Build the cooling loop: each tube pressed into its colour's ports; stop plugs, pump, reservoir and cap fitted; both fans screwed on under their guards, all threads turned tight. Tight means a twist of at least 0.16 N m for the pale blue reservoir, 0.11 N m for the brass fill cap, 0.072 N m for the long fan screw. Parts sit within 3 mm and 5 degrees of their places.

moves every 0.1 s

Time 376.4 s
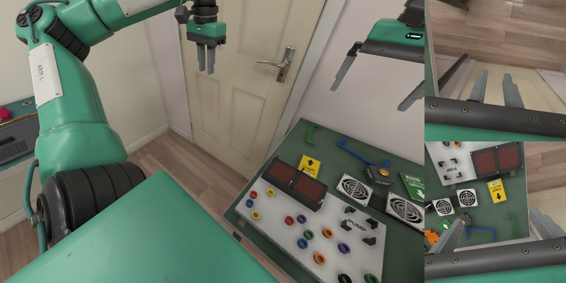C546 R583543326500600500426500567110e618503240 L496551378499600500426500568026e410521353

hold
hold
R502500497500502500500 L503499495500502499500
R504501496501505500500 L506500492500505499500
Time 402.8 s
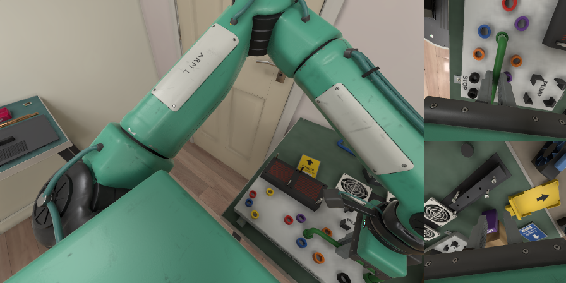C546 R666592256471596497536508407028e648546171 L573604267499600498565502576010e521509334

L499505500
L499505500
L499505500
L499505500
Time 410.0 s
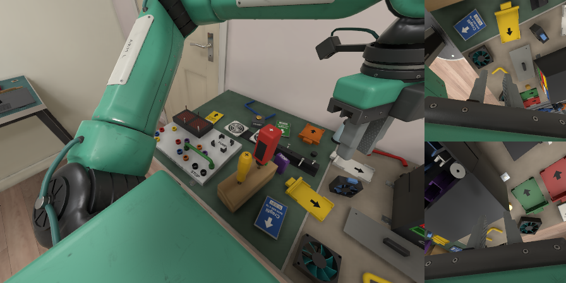C546 R666576257471596497536508407028e648540173 L561551292515598485597489524026e480507357

hold
hold
R504501496501500499500 L500501498500502499500
R510501492501499498500 L500503498500505498500
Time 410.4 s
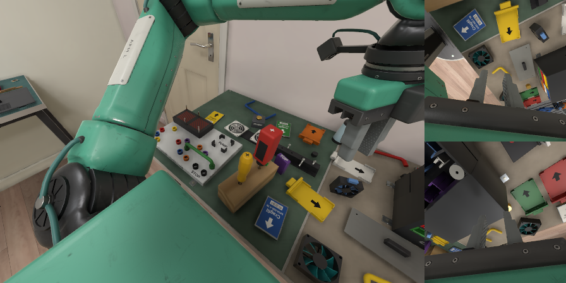C546 R667576255472596498536509407028e648540172 L562552291515598484597488521026e480507357

R519503486502498496500 L501506497500509496500
R529505481503498494500 L503509496499512494500
R537507475503498492500 L504511494499515493500
R541508472503497491500 L505513494500517492500
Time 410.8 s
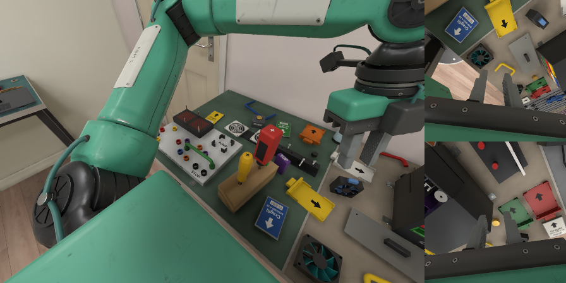C546 R681579247481598501540509409028e647542167 L564556289520596480598480503026e482512360

R542509471503497491500 L505513494500517491500e504516506
R542509471504497491500 L504514494500517491500
R542508471503496491500 L504514494501517491500
R543508471503496491500e497501491 L505514493501517491500
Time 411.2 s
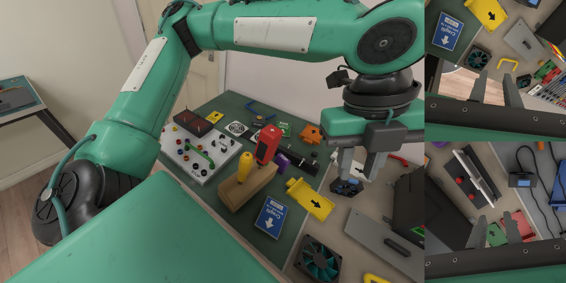C546 R700583235493600506546508412028e646545161 L566562287527593475592467478026e483520363

R543509472503497491500 L505515493501516491500
R543510471503497490500 L504516494502516490500
R542511471503497490500 L504516494502516490500
R541511472503497490500 L505517494502516490500e503519505
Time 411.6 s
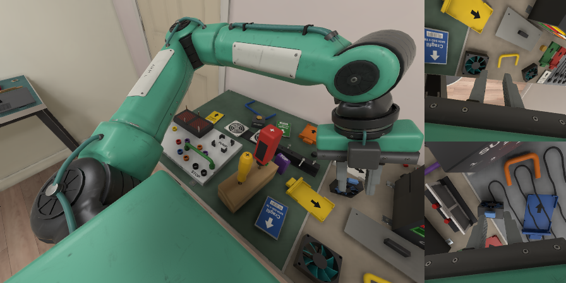C546 R719588222506599510551506414028e645547157 L569570284533589470578456456026e485528366

R541512473503497491500 L504518495502514491500
R541514473503497491500 L503517496502511492500
R539520474502497491500 L501515497501508494500
R534524477502498492500 L500512498500505497500
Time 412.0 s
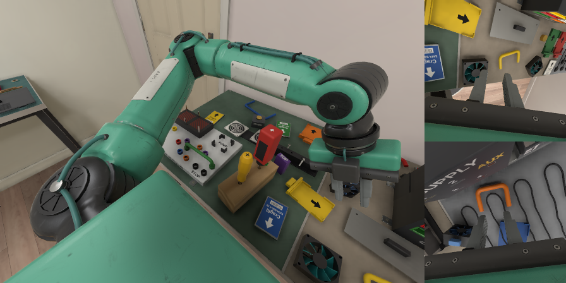C546 R737596211517597514555502417028e645550158 L571577282538586466566449444026e485535367

R523528485501499494500 L499506499500502499500
R512529493501499496500
R504523498 L499499500
R500514499
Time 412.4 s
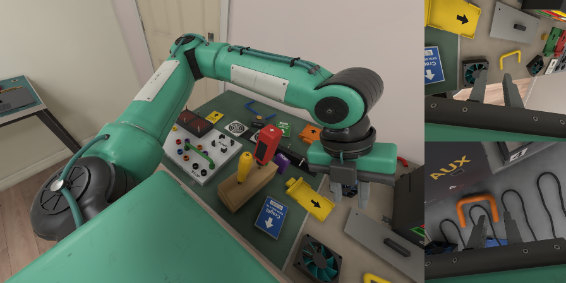C546 R742607207521596516556501417028e645554159 L571578282538586466565449444026e485536368

R498506501
hold
hold
hold
R497503500
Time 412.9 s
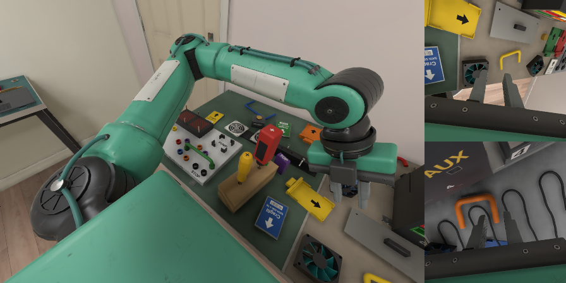C546 R742609208522596516556501417028e646555159 L571578282537586466565449444026e485536368

R496509499500499500500
R496513499
R497514499499499500500
R498511500
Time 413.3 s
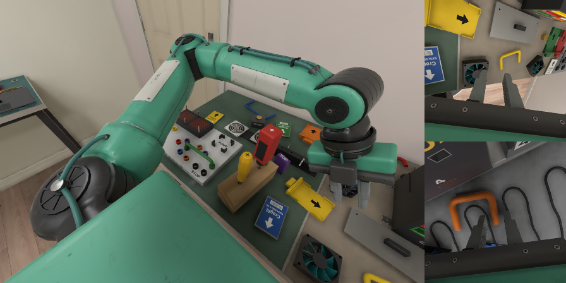C546 R741615207521597515557500418028e645556158 L571578282537586466565449444026e485536368

R498507500
R498502500
hold
R499498500500500500472
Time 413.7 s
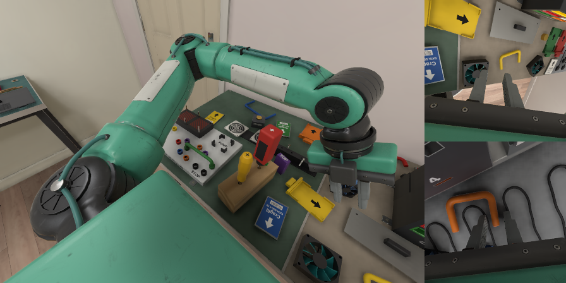C546 R741616207521597515557500418028e645557158 L571578282537586466565449444026e485536368

hold
hold
hold
hold
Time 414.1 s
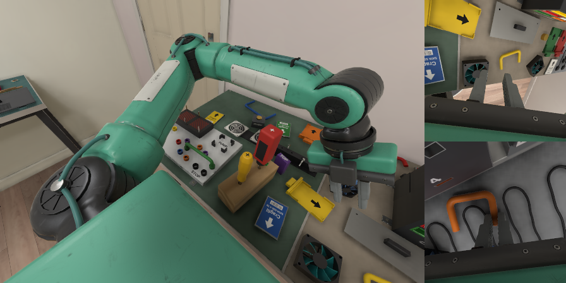C546 R741616207521597515557500418009e646557158 L571578282538586466565449444026e486536368

hold
hold
R499494500
R499486500
R498471500e500489502
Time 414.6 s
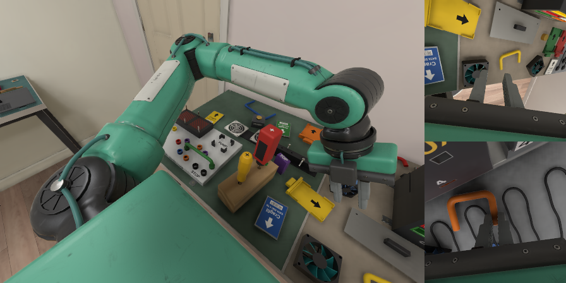C546 R741613207521597515557500418009e645556158 L571578282537586466565449444026e485536368

R497458500e500485502
R494449501501499500500e500485501
R489447502501497501500e498485499
R482447504501495502500
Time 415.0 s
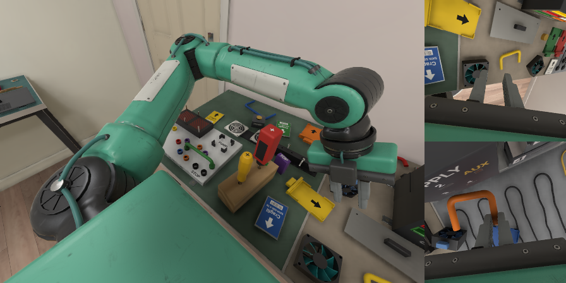C546 R738591208520597517560502420010e645549157 L571578282537586466565449444026e485536368

R474450506501492504500
R465455508502489505500
R458462510503487506500
R452470512504485506500
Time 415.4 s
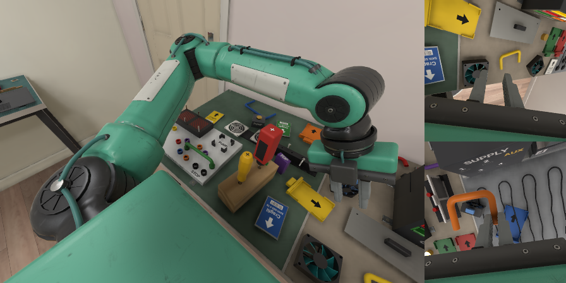C546 R723574212510597523572509431010e642545151 L571577282537586466565449444026e486536368

R448477513505483507500
R446484514506483507500
R446489515506483507500
R446494516507483507500
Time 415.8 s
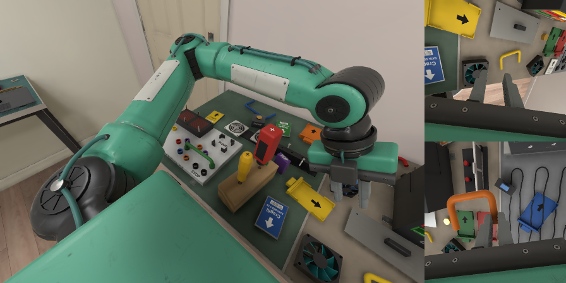C546 R701568217495595531585520452010e639547143 L571577282537586466565449444026e486536368

R446496517508483506500
R446499517508483506500
R447501518509483505500
R448504519510483505500e492503488
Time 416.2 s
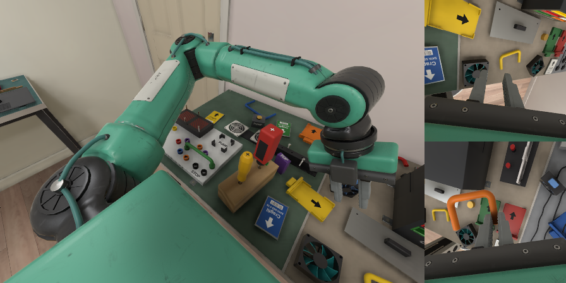C546 R679568224480590539592530477010e635551137 L571577282537586466565449444026e486536368

R448505520511484505500
R449506522511485504500
R449508523511485504500
R450508524512485504500
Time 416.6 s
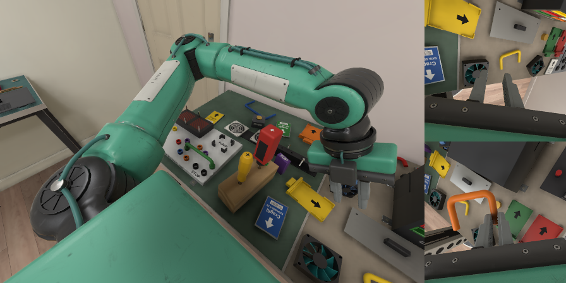C546 R661571232468583545593536500010e632553132 L571578282537586466565449444026e486536368

R451509525513485504500
R451510526514486503500
R452511527514487503500
R452512528514487503500
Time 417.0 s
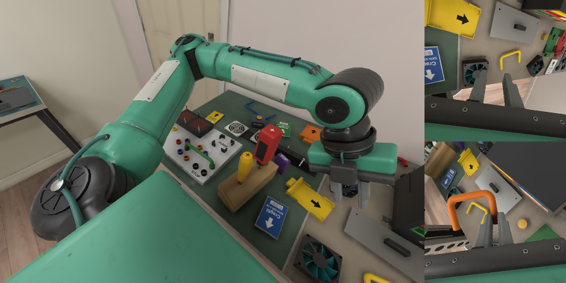C546 R638576244453571552588537529010e631555130 L571578282537586466565449444026e486536368

R453513529515487502500
R453513530516488502500
R453513531516489502500
R454514532516489502500
